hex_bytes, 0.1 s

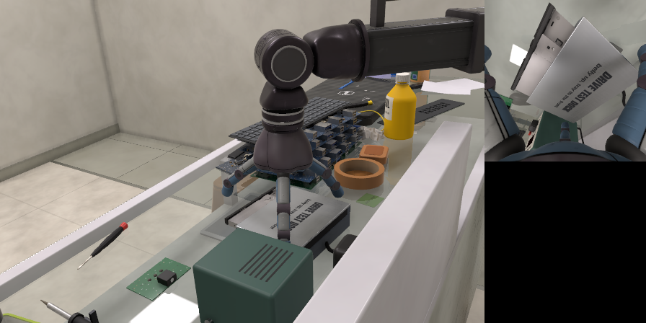R 37 361 601, -4 100 2, 83 4 -56, 142, tips 0 -106 130, 92 53 132, -93 54 130. Camera 400, -3 40 92, 100 7 0

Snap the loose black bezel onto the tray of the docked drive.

8057FB7E6800800800000800800800800800800800800800
